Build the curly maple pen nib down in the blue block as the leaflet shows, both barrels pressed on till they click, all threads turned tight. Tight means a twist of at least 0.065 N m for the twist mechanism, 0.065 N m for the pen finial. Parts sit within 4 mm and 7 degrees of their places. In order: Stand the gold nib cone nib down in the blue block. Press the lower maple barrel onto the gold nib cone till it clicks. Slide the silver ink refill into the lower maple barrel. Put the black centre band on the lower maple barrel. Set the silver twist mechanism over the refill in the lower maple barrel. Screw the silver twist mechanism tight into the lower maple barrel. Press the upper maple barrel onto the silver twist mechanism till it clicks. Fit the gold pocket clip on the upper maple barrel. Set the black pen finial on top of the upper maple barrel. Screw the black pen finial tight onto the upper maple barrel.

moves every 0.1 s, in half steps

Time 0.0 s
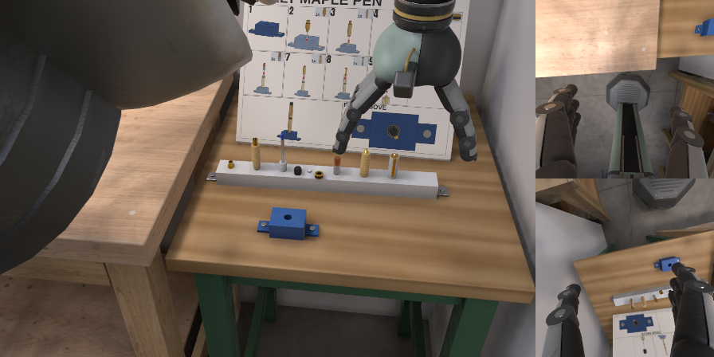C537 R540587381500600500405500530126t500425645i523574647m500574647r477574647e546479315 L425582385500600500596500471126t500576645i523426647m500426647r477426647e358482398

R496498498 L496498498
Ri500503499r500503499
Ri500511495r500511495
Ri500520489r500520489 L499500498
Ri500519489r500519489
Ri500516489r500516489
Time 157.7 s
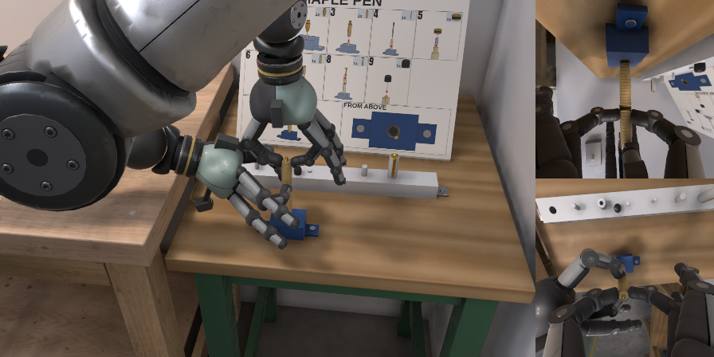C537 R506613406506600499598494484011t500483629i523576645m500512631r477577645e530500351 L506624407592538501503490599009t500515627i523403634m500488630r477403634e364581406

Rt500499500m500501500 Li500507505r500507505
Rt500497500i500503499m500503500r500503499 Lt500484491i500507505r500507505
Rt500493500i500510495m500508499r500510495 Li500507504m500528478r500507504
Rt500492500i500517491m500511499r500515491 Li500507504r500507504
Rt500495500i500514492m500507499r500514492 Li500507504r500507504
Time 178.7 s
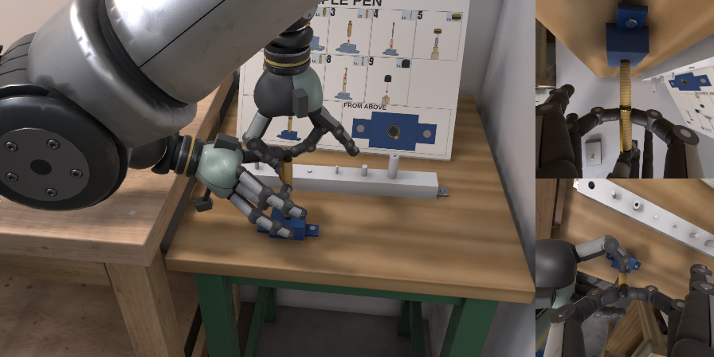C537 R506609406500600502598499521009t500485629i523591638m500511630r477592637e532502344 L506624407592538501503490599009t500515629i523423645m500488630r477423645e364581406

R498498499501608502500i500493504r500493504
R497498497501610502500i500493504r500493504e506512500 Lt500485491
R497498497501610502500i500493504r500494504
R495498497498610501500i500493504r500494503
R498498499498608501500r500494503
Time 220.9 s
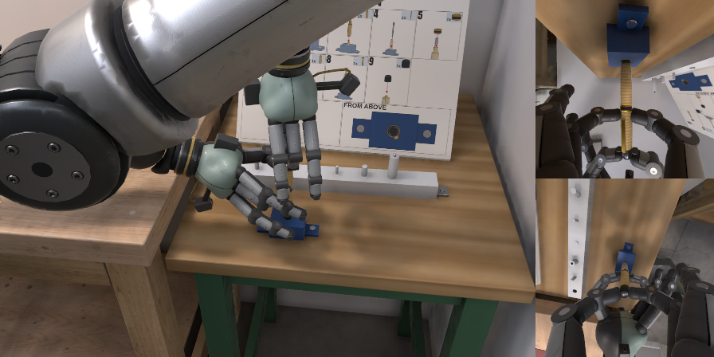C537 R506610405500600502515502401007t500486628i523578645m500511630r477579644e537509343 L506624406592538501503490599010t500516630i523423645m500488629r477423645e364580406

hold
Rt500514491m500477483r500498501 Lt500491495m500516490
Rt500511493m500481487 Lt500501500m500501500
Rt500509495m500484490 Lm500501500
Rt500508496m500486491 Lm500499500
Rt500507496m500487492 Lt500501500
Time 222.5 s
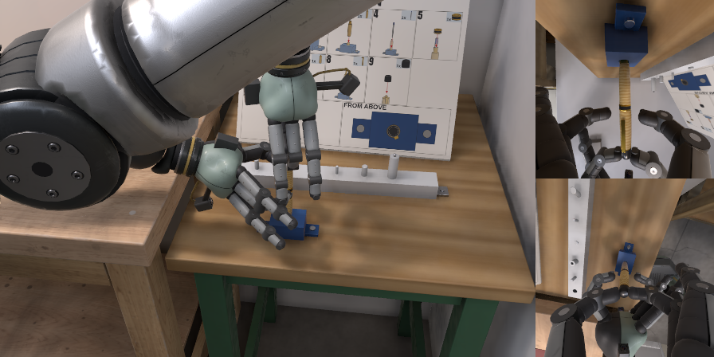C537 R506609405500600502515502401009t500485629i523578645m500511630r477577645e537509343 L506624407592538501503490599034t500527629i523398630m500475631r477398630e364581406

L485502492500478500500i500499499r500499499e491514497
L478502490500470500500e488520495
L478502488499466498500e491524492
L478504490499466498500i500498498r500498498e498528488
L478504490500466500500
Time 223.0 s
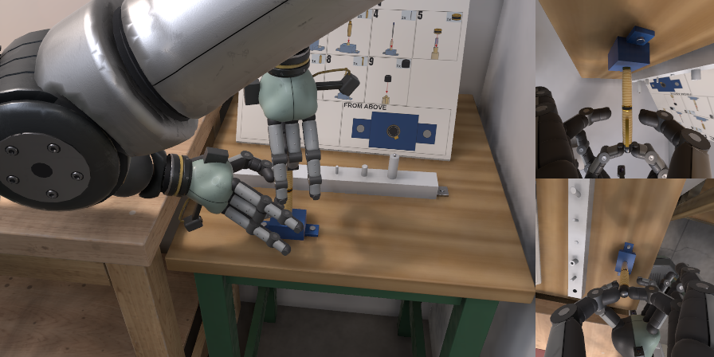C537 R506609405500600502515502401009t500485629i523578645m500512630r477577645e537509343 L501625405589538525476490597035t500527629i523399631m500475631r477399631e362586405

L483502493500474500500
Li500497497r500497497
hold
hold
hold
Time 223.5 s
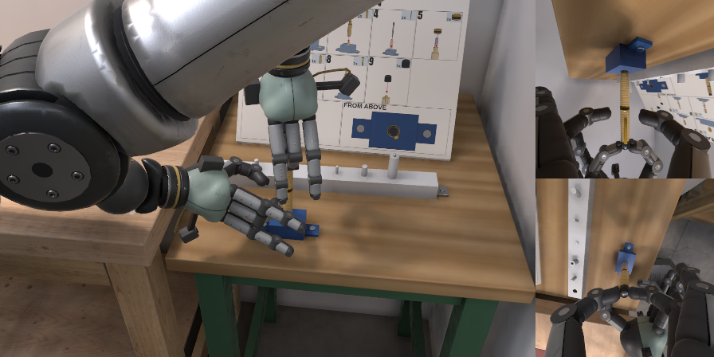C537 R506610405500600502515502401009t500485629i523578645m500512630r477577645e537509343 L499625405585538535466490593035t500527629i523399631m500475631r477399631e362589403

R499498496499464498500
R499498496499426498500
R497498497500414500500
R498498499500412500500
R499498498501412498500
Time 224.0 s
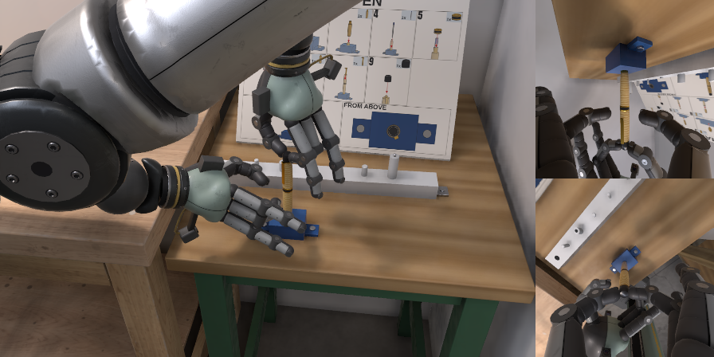C537 R506609405500600501575501433009t500485629i523578645m500512630r477577645e535507343 L499625405586538535466490593035t500527629i523399631m500475631r477399631e362589403

R499498498501412498500
R497498497500410500500
R497498497500412500500
R499498498501414498500
R499498498501418498500
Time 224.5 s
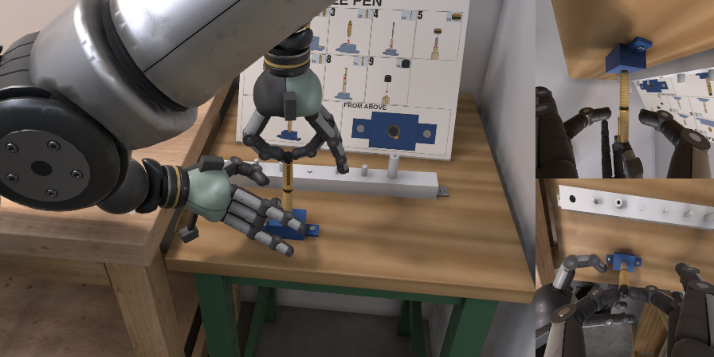C537 R506609405501600502599499511009t500485629i523578645m500512630r477577645e533504344 L499625405586538535466490593035t500527629i523399631m500475631r477399631e362589403

R498498499500450500500
R497498497500482500500
hold
hold
R493500504
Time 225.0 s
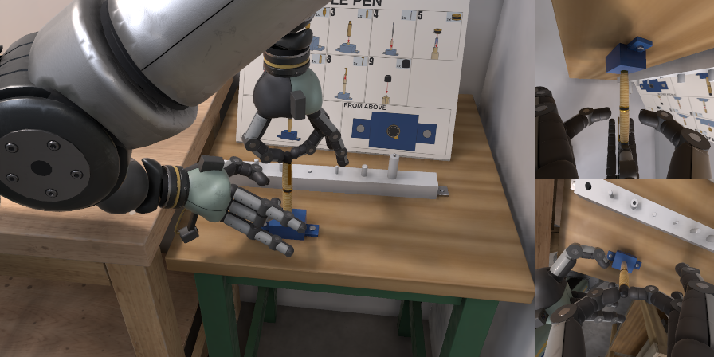C537 R506609405500600502597499526009t500485629i523578645m500512630r477577645e533503344 L499625405586538535466490593035t500527629i523399631m500475631r477399631e362589403

R487502512
R487502512
R492502509
R495502504
R498502499
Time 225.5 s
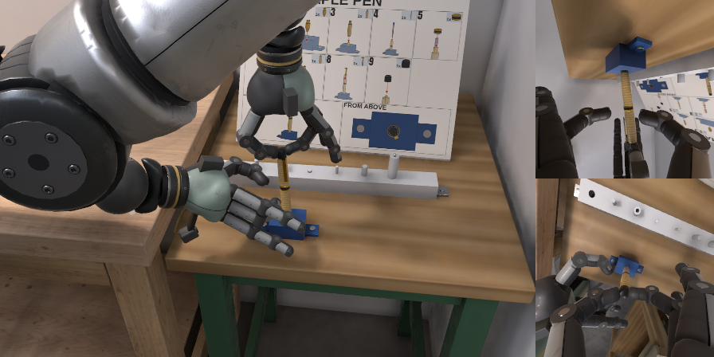C537 R504610408500600502597499526009t500485629i523578645m500512630r477577645e532503348 L499625405586538535466490593035t500527629i523399631m500475631r477399631e362589403

R503500491
R508500485
R507502483
R506502486
R503502491
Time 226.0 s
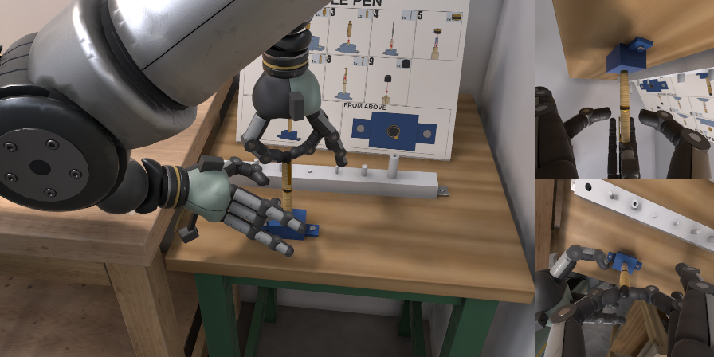C537 R506610405500600502597499526009t500485629i523578645m500512630r477577645e533503344 L499625404586538535466490593035t500527629i523399631m500475631r477399631e362589403

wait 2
Rt500503498m500493497
Rt500501499m500498499
Rt500499500m500500501
R499500496m500501500
hold
Rt500499500m500501499
Rt500496500i500502499m500503500r500502499
Rt500493500i500509495m500507500r500510495
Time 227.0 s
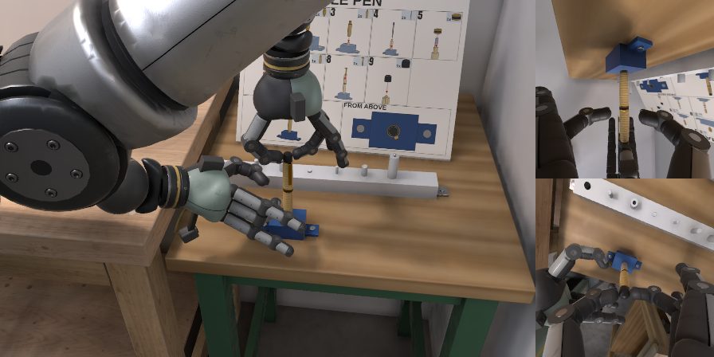C537 R506610405500600502597499526015t500482628i523579644m500515630r477578645e533503344 L499625405586538535466490593035t500527629i523399631m500475631r477399631e362589403

Rt500493501i500514493r500516491
Rt500497501i500518489m500504501r500516490
Ri500514490r500515490
Ri500510492r500510492
Ri500506495r500506495
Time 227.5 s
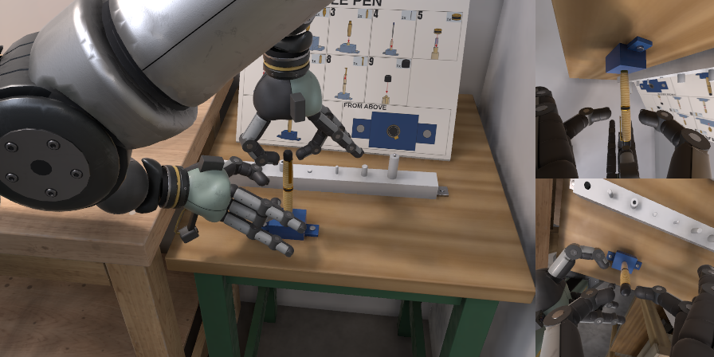C537 R506610405500600502597499526025t500478629i523599631m500520631r477600631e533503344 L499625405586538535466490593035t500527629i523399631m500475631r477399631e362589403

Rr500502498
Ri500502498r500502498
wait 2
Rt500498500i500501500m500502500
Ri500500501r500503498
Ri500500501
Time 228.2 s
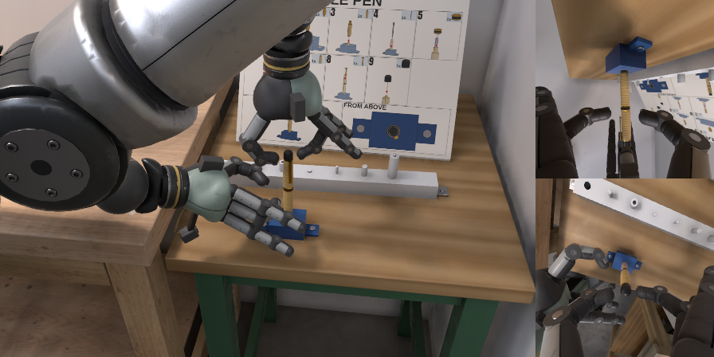C537 R506610405500600502597499526028t500477629i523603629m500522631r477599633e533503344 L499625405586538535466490593035t500527629i523399631m500475631r477399631e362589403

Rr500504496
R498496501r500503497
R500494506t500499500i500501499
R502494506i500502498
R501494502
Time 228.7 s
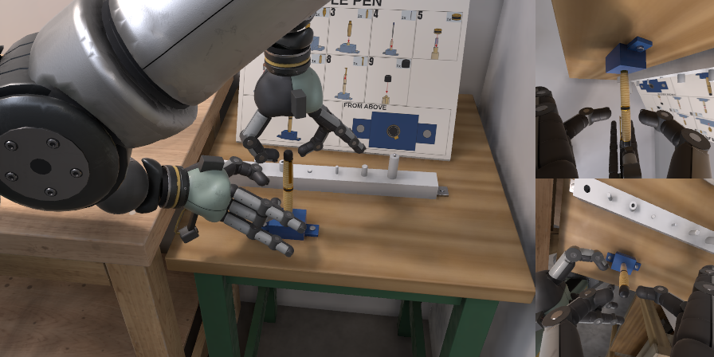C537 R506610406500600501597499526029t500476629i523601631m500522631r477602629e533503345 L499625405586538535466490593035t500527629i523399631m500475631r477399631e362589403

hold
R498498499
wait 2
Rt500504500i500502498m500496500
Rt500505500m500495500
Rt500505500m500495500
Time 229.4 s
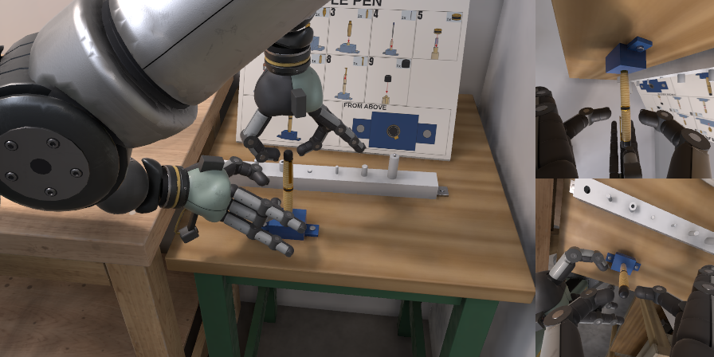C537 R506610407500600502597499526024t500478629i523601631m500520631r477602629e533503345 L499625405586538535466490593035t500527629i523399631m500475631r477399631e362589403

Rm500495500
Rt500503500m500495500
Rt500503500m500495500
Rt500504500m500495500
Rt500504500m500495500
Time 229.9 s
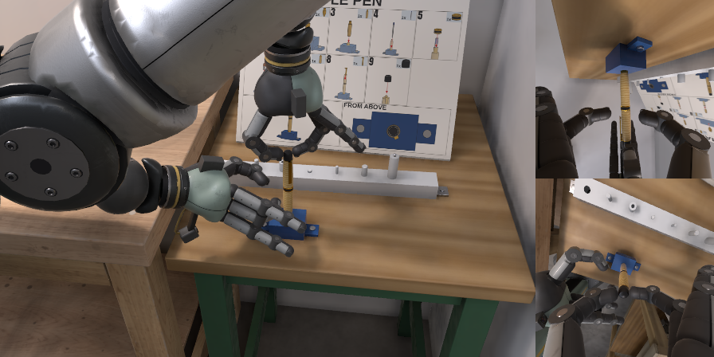C537 R506610407500600502597499526012t500483630i523600631m500513631r477602629e533503345 L499625405586538535466490593035t500527629i523399631m500475631r477399631e362589403

Rt500499499m500499499
Rt500501498i500501499m500497497r500499501
Rt500503497i500499501m500494496r500495504
Rt500505497i500495504m500492496r500494505
Ri500493505r500494505
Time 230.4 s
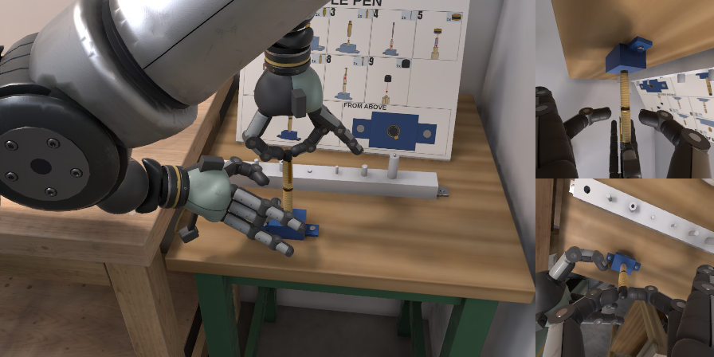C537 R506610407500600502597499526009t500483628i523597634m500510630r477598633e533503345 L499625405586538535466490593035t500527629i523399631m500475631r477399631e362589403

Rt500505498i500493505m500493497r500494505
Ri500493505m500493497r500493505
Ri500493504r500493504
Rt500505498i500493504m500492496r500493504
R496498499i500494503r500493504
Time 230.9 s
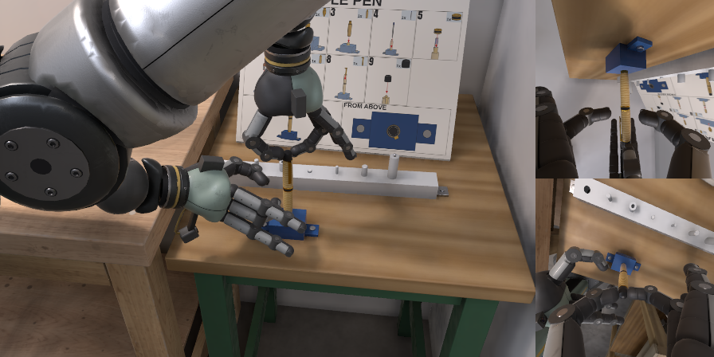C537 R506610407500600502597499526009t500484629i523586641m500510630r477588640e533503345 L499625405586538535466490593035t500527629i523399631m500475631r477399631e362589403

R490500503i500494503r500493504
R487502504i500494503r500493504
R489502505i500495503r500493503
R493502504
hold
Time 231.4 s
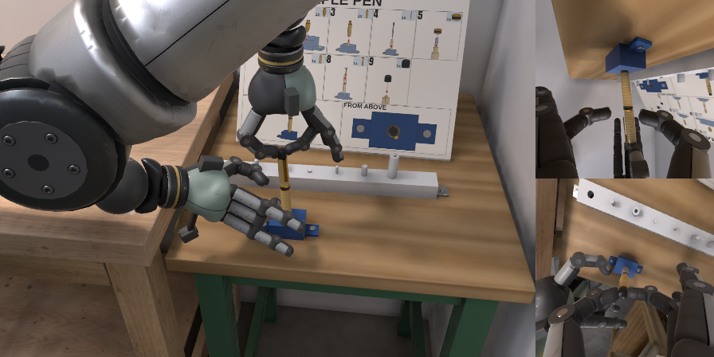C537 R504610408501600502597499526009t500484629i523579645m500510630r477578645e533503348 L499625405586538535466490593035t500527629i523399631m500475631r477399631e362589403

R501500496
R505500488
R506500484
R507502483
R506502486
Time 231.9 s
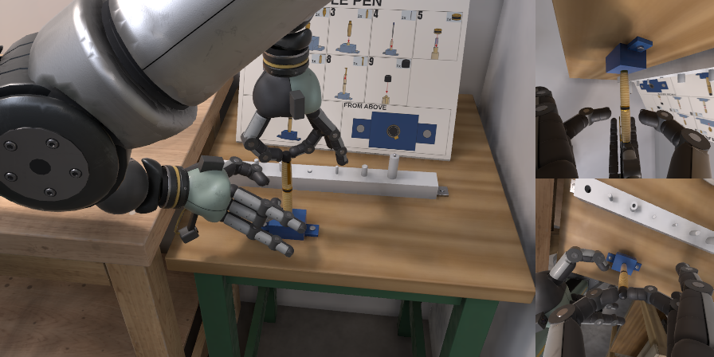C537 R506610406500600502597499526009t500484629i523578645m500510630r477577645e533503345 L499625404586538535466490593035t500527629i523399631m500475631r477399631e362589403

hold
hold
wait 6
Rt500504498i500501499m500494498
Rt500501499i500500499m500498499
Rt500499500i500500501m500501500
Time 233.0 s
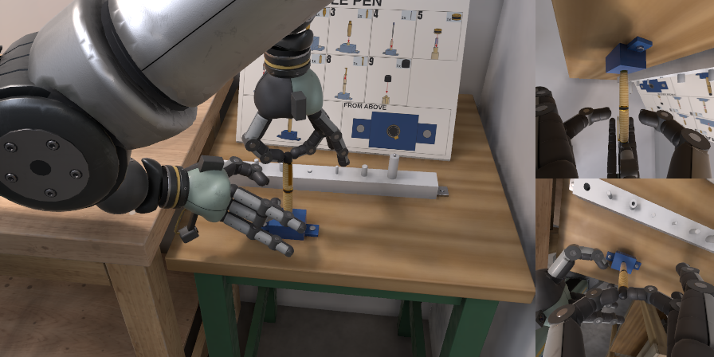C537 R506610406500600502597499526010t500483629i523578645m500511630r477577645e533503344 L499625405586538535466490593035t500527629i523399631m500475631r477399631e362589403

Ri500500501
Rt500499500m500501500
Rt500499500i500499500m500501500
Rt500496500i500501499m500503500r500502499
Rt500493500i500508495m500509500r500509495
Rt500494500i500512493r500514493
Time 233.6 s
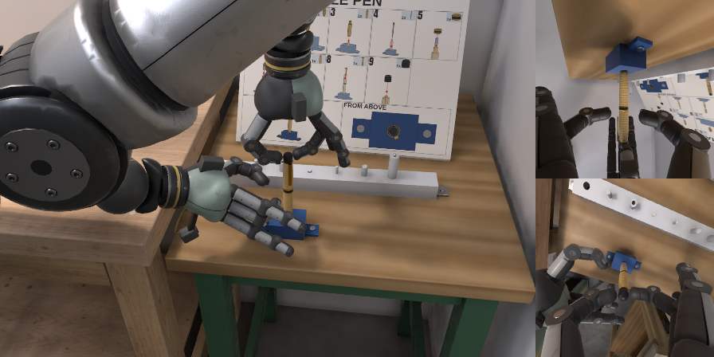C537 R506610405500600502597499526018t500480629i523580644m500515630r477580644e533504344 L499625405586538535466490593035t500527629i523399631m500475631r477399631e362589403

Rt500498500i500513492m500505501r500518490
Rt500501500i500513491r500512492
Ri500512491r500510492
Ri500509493
Ri500506495r500505496
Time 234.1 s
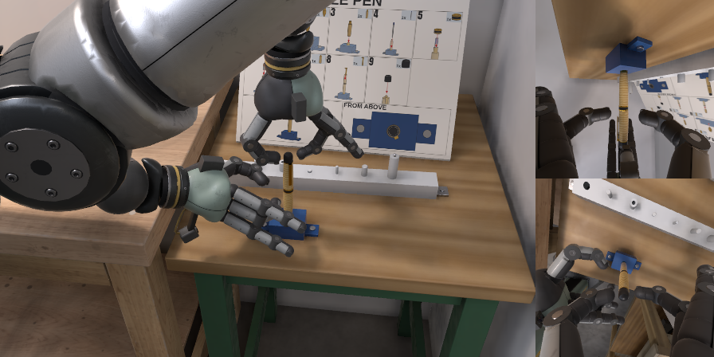C537 R506610405500600502597499526025t500478628i523599632m500520631r477600631e533504344 L499625405586538535466490593035t500527629i523399631m500475631r477399631e362589403

hold
hold
R499494496m500499499
R498492494t500502499i500498501m500496498r500498502
Rt500501500i500501500m500499500r500501500
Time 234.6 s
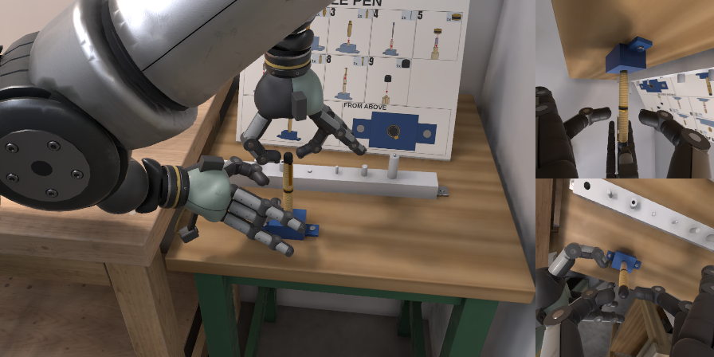C537 R506610405500600502597499526022t500479628i523601630m500518629r477602630e533503343 L499625405586538535466490593035t500527629i523399631m500475631r477399631e362589403

Ri500501500m500499500r500500499
Rt500503499i500498502m500496499r500498501
Rt500500501i500500501m500500501r500501499
Rt500502499i500499501m500497499r500502498
Rt500502501i500503497m500499501r500505496
Rt500504501i500502498m500496501
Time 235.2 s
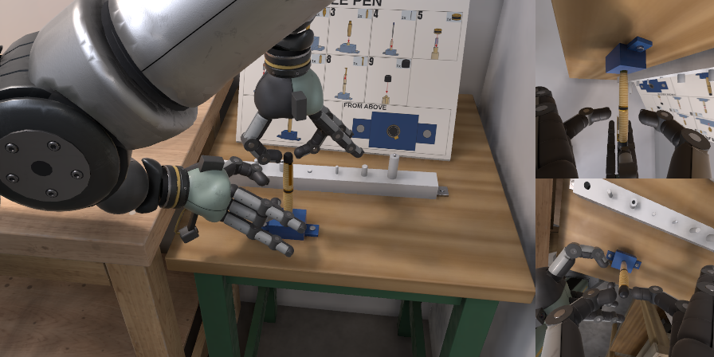C537 R506610405500600502597499526017t500481628i523602630m500516630r477599633e533503343 L499625405586538535466490593035t500527629i523399631m500475631r477399631e362589403

Rt500504501m500496501
Rt500504500m500495500
Rt500504500m500495500
Rt500500499m500498499r500501499
Rt500502498i500500499m500495497r500499501
Rt500504497i500497503m500492495r500495504
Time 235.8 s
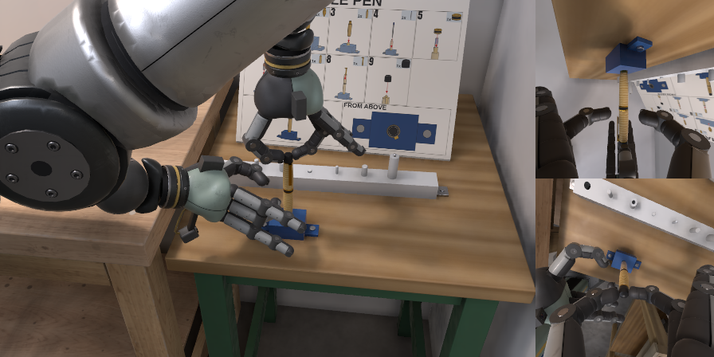C537 R506610405500600502597499526011t500484629i523599632m500512631r477601631e533503343 L499625405586538535466490593035t500527629i523399631m500475631r477399631e362589403

Ri500494505r500493506
Rt500505497i500494504m500492496r500493505
Ri500494504r500494505
Ri500495503r500493505
Rt500505498i500493504r500493504
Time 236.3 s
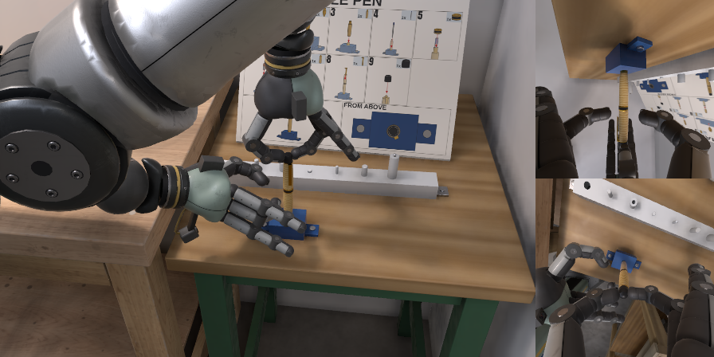C537 R506610405500600502597499526009t500485628i523590639m500511630r477591638e533503343 L499625405586538535466490593035t500527629i523399631m500475631r477399631e362589403

Ri500493504r500496503
R498496499i500493504r500497502
R492498507
R488500514i500496502r500500499
R488502514
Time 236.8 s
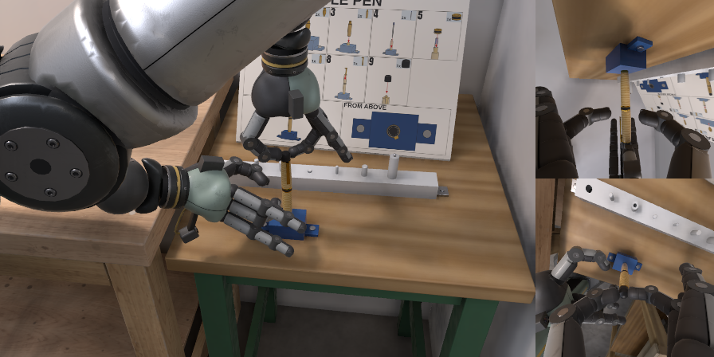C537 R505610407500600502597499526009t500485629i523582644m500511630r477586642e533503346 L499625405585538535466490593035t500527629i523399631m500475631r477399631e362589403

R490502509i500498501r500499500
R493502504i500498501r500494503
R498500499
R503500491
R506500484i500499500r500496502
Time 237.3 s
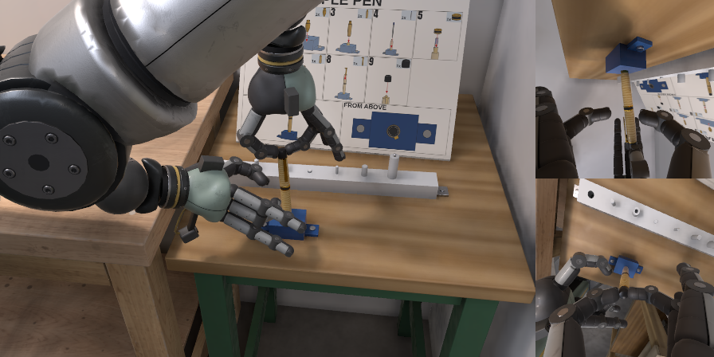C537 R504610408500600502597499526009t500485629i523579645m500511630r477581644e533503347 L499625405586538535466490593035t500527629i523399631m500475631r477399631e362589403

R507500483
R508502485
R503502491
hold
hold
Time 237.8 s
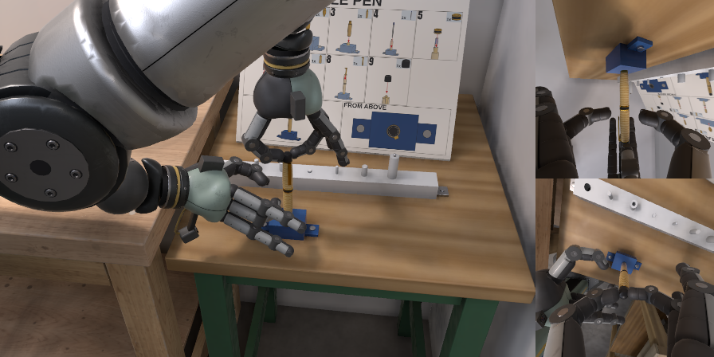C537 R506610406500600502597499526009t500485629i523578645m500511630r477578645e533504344 L499625405586538535466490593035t500527629i523399631m500475631r477399631e362589403

Rt500504499i500499500m500494498
Rt500501499i500499500m500498499
Rt500499500i500501500m500500501
Ri500501500m500501500
Rt500499500
Rt500499500m500501500
Rt500497500m500503500
Rt500493500i500508496m500508500r500508496
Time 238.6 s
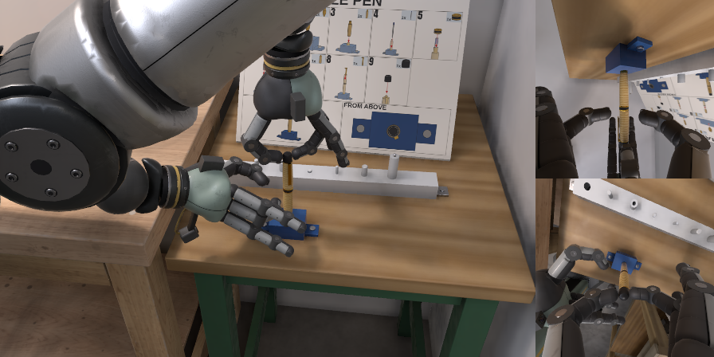C537 R506610406500600501597499526015t500482629i523579645m500514630r477578645e533504344 L499625405586538535466490593035t500527629i523399631m500475631r477399631e362589403

Ri500514492r500514492
Rt500497500i500518489r500515491
Ri500513491r500513491
Ri500510492m500500501r500511491
Rt500501501i500506495r500508493
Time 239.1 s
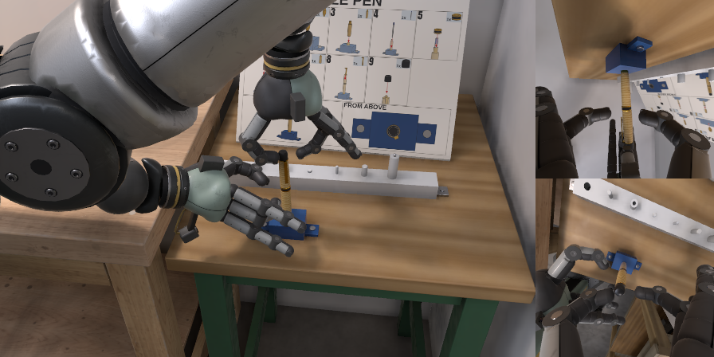C537 R506610406500600502597499526025t500477628i523599632m500520630r477598632e533504344 L499625405586538535466490593035t500527629i523399631m500475631r477399631e362589403

Rr500505496
Ri500502498
Ri500501499r500501499
hold
Rt500498500m500502500
Rt500496500m500505500
Rm500504500r500501500
hold
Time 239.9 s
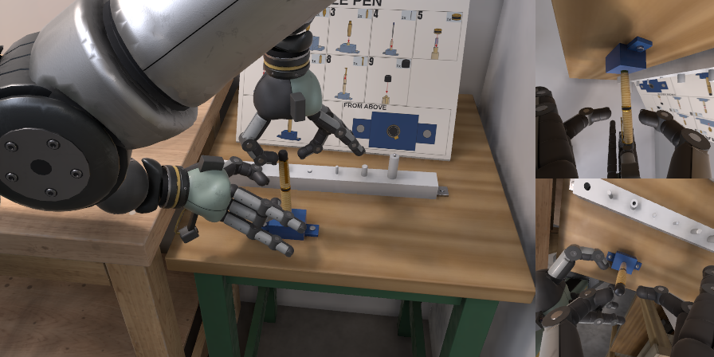C537 R506610406500600502597499526030t500475629i523602629m500523631r477603629e533504344 L499625405586538535466490593035t500527629i523399631m500475631r477399631e362589403

hold
hold
hold
R492494502
R487492506
hold
